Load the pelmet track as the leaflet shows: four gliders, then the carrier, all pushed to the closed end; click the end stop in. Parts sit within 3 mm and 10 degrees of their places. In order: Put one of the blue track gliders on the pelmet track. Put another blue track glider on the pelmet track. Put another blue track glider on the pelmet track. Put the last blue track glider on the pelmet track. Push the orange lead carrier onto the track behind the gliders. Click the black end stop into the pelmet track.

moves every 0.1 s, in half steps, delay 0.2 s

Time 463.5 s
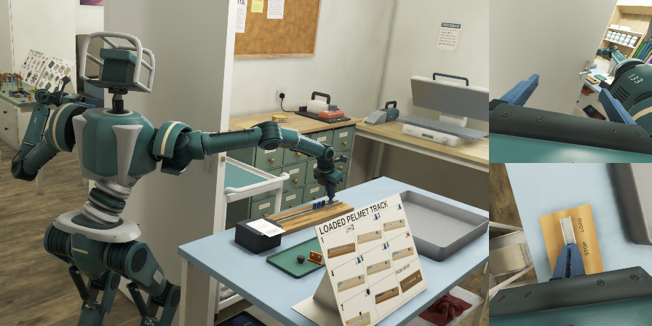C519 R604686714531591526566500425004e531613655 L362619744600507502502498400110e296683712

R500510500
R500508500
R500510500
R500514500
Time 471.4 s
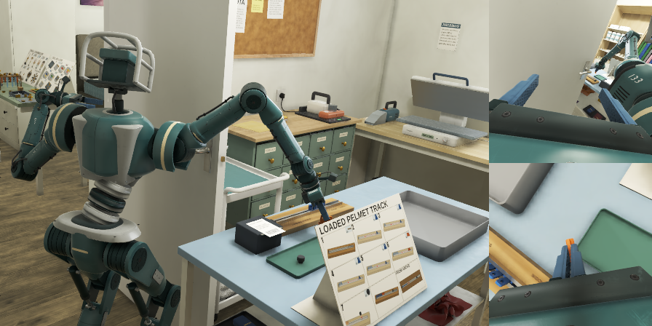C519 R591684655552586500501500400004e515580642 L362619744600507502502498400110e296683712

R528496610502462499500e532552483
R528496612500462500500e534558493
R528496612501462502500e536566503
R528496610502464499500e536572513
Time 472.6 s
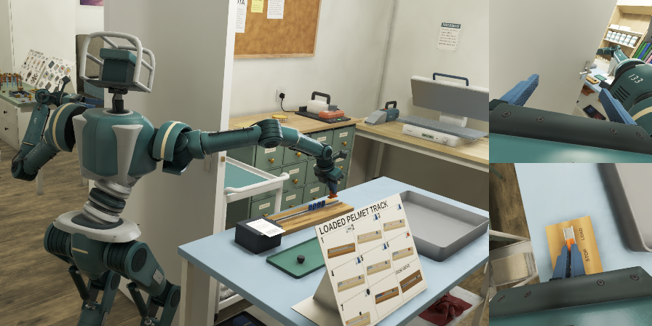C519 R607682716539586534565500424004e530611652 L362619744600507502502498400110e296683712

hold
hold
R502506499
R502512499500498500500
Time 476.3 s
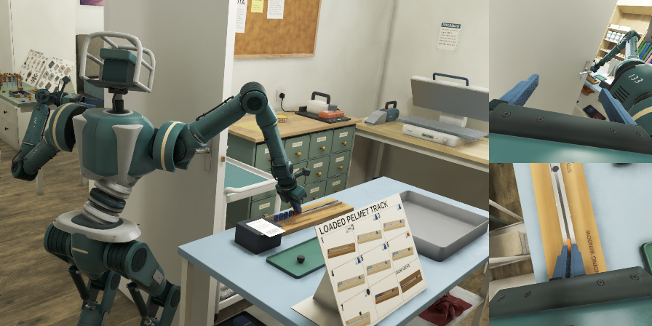C519 R568691682539585535566500425004e514579642 L362619744600507502502498400110e296683712

hold
hold
hold
R500478500500498500534
R500458494
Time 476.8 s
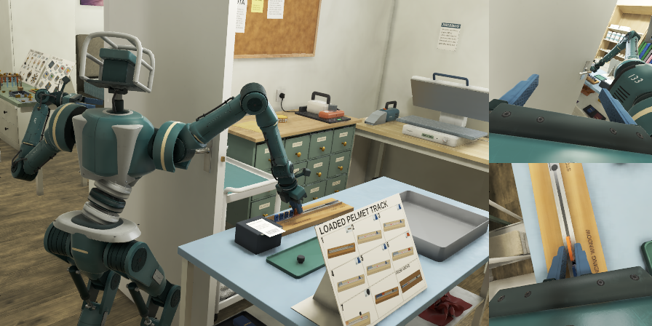C519 R568691682539586534566500425016e514580641 L362619744600507502502498400110e296683712

R499458460
R497476424
R495490407
R495494403
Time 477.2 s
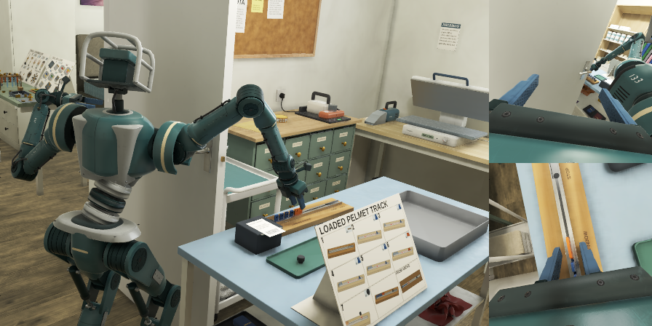C519 R568684678539586534566500425037e511580626 L362619744600507502502498400110e296683712

R497496402
R497498402
R497500402
R497502402
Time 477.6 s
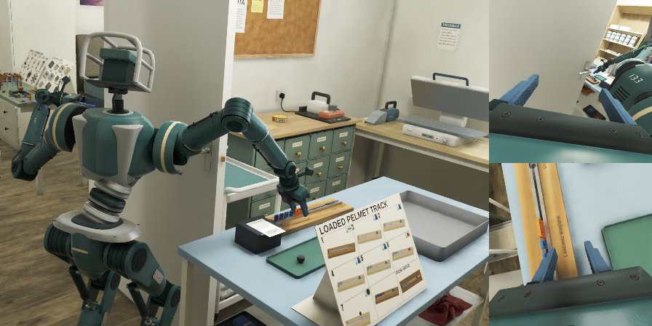C519 R567683657539586534566500425050e501587603 L362619744600507502502498400110e296683712

R497502402
R497504402
R497506402e449546454
R495510403499502503500e459534467
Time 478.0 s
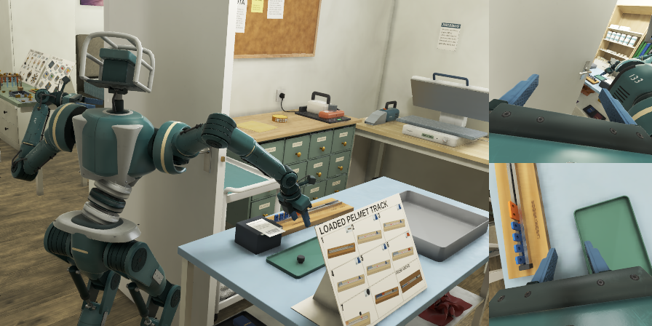C519 R566683636539586534566500425050e488596588 L362619744600507502502498400110e296683712

R495514403e481494495
R496516406e498474512
R499518423e500490504
R500520446e497514493
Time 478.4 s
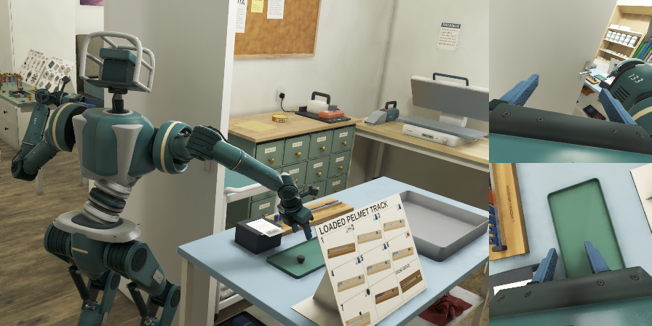C519 R565685615538586534565501424050e480602581 L362619744600507502502498400110e296683712

R499516472e497514493
hold
hold
hold
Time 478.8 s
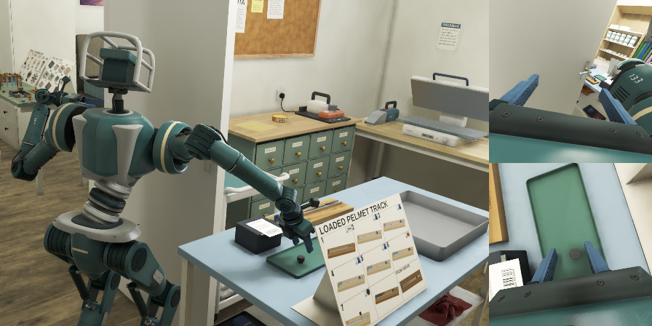C519 R565689603538586534565500424050e480602581 L362619744600507502502498400110e296683712

R498506494500500500492
R495512489
R496524491
R500532496
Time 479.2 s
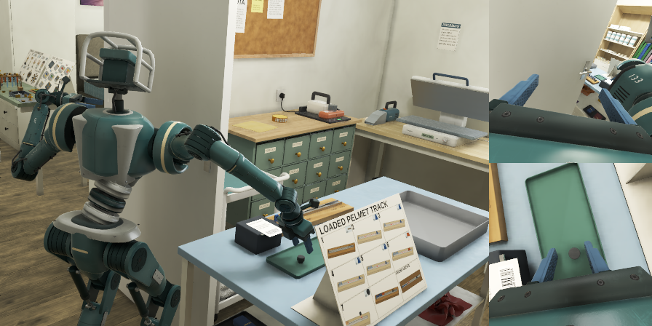C519 R564689602538586533565500424046e480603581 L362619744600507502502498400110e296683712

R500532500
R500524500
R500514500
hold
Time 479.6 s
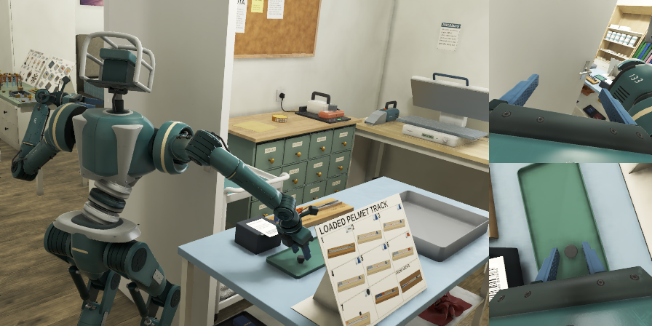C519 R564695601538586533565500424042e480606580 L362619744600507502502498400110e296683712

hold
R498500501500500500460
R498500501500500500460
R500500500500500500464
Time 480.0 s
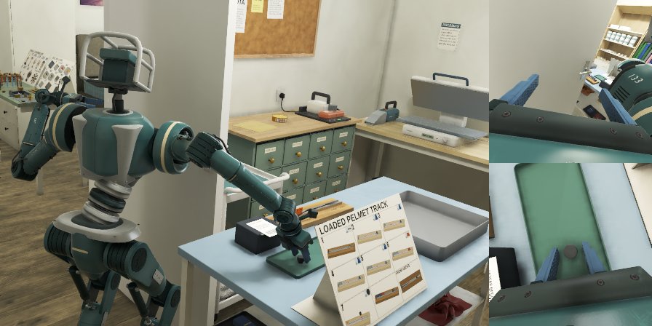C519 R564697601538586533565500424042e481608580 L362619744600507502502498400110e296683712

hold
hold
hold
hold
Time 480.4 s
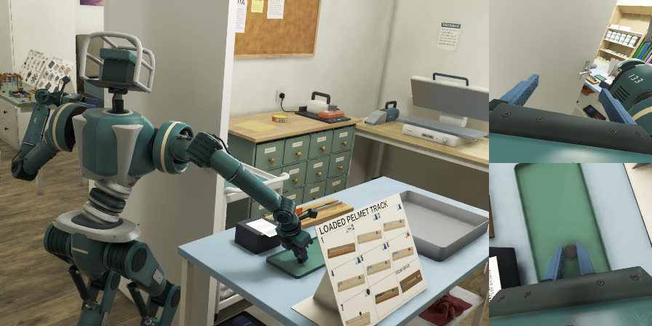C519 R564697601538586533565500424022e481608580 L362619744600507502502498400110e296683712

hold
R501476502
R504454509
R513452542
R524466581
R531480602
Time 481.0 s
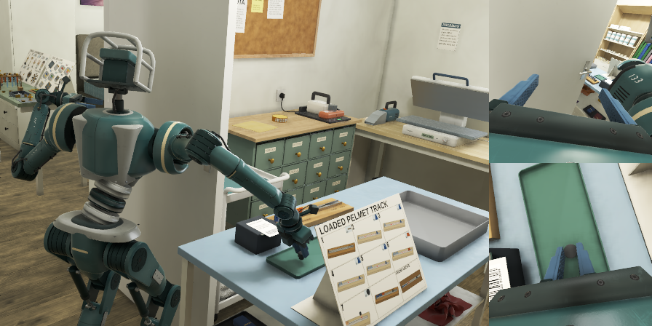C519 R564692602539586533565500424022e480604580 L362619744600507502502498400110e296683712

R532488604
R533490603
R533492603
R532494604
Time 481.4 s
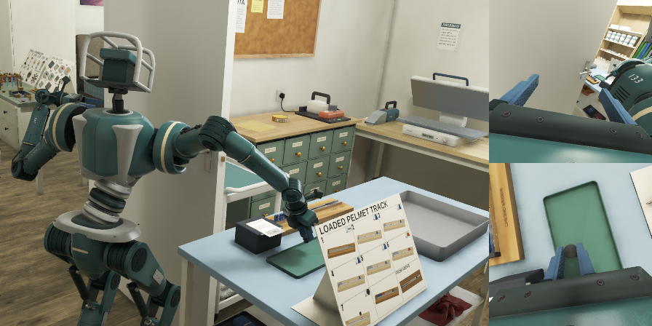C519 R570687621538586533565500424022e490596589 L362619744600507502502498400110e296683712

R533496603499500498500
R533496603
R533496603
R533496603
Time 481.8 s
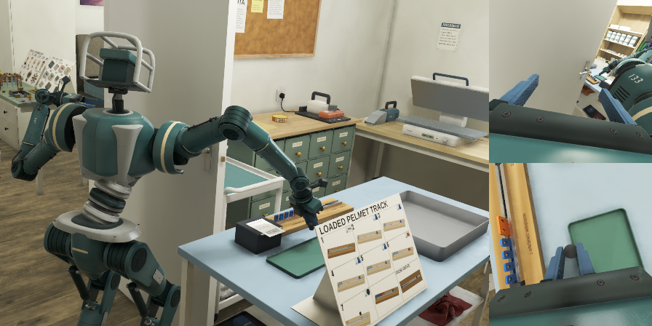C519 R577685644538586533565500424022e503591602 L362619744600507502502498400110e296683712

R533498603
R532500604
R532500604
R533500603
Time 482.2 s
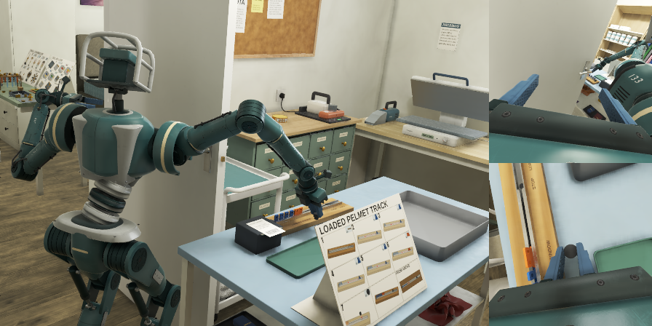C519 R585685666538586533565500424022e514589619 L362619744600507502502498400110e296683712

R533500603e531518582
R535502602e528522584
R533502601499498498500e525528578
R528504584e519530563
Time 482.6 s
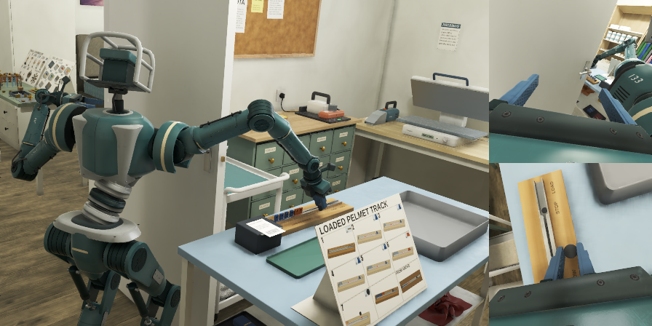C519 R591685688538586533566500424022e522592636 L362619744600507502502498400110e296683712

R520506561
R511504532
R503500512
hold
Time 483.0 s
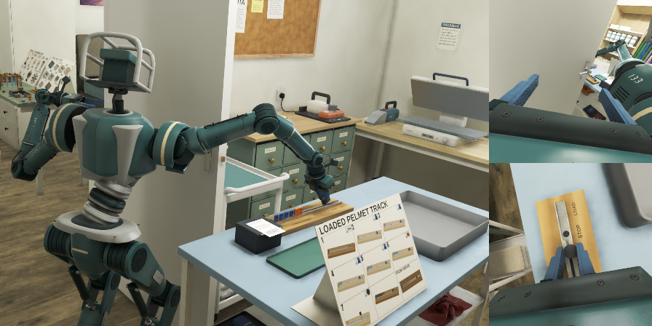C519 R597687706538586533566500425022e526598650 L362619744600507502502498400110e296683712

hold
R517498515
R531500528
R530504525
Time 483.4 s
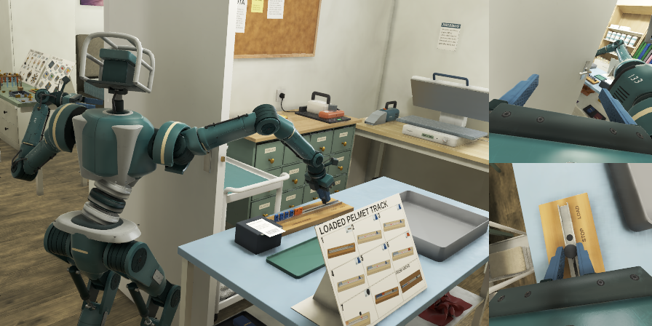C519 R598687708538586534566500425022e526599651 L362619744600507502502498400110e296683712

R519506516
R509506507
R503508503
R500508500
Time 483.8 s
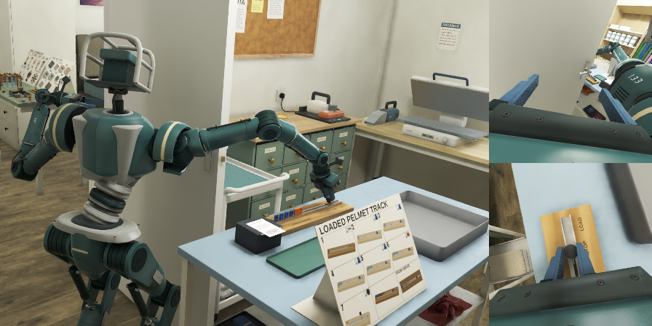C519 R603688713538586534566500425022e528604655 L362619744600507502502498400110e296683712

R499510498
R500510500
R501508502
R500510500
